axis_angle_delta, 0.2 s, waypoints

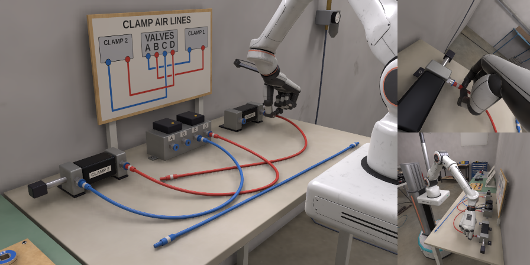R 610 -375 33, 2 0 -100, -4 -100 0, 0, tips 24 56 155, 26 76 157, 9 64 89, -14 61 79, -31 60 72. Base. Camera -125 802 473, 65 -68 -34, -72 -69 -1

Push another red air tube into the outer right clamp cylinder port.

position: -0.1 0.0 0.0; thumb: 0.2 0.8 -0.6; index: 0.1 -0.7 -0.6; middle: 0.0 0.1 0.5; ring: 0.0 -0.1 0.2; little: 0.2 -0.3 0.4
base: 0.0 0.0 0.0
